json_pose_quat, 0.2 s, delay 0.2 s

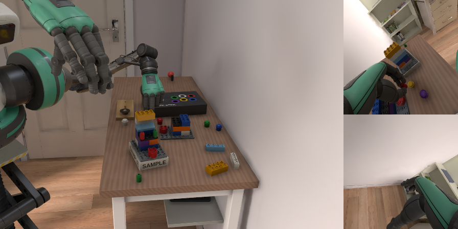R 536 -2 385, 0 0 -100, 100 0 0, 96, tips 15 -12 123, 21 106 124, 4 106 125, -13 107 122, -28 104 102. L 345 451 97, 0 -1 -100, -72 70 -1, 8, tips 15 -37 124, 24 -60 125, 7 -59 125, -10 -43 56, -22 -41 51. Base. Camera 905 -316 537, -46 78 -43, 85 53 4
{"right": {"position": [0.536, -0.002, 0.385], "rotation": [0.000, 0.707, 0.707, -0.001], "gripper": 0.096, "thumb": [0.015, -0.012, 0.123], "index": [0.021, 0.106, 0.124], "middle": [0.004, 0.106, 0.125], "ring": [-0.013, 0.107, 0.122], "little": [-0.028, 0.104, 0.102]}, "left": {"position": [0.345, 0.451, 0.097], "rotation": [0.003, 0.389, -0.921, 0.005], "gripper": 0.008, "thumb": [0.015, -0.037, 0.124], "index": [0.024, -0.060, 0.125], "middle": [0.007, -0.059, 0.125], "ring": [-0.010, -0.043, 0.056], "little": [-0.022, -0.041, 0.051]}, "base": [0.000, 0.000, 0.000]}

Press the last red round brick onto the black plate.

{"left": {"position": [0.393, 0.526, 0.090], "rotation": [-0.001, 0.454, -0.891, 0.003], "gripper": 0.000, "thumb": [0.016, -0.048, 0.120], "index": [0.023, -0.054, 0.123], "middle": [0.006, -0.055, 0.123], "ring": [-0.010, -0.044, 0.055]}}
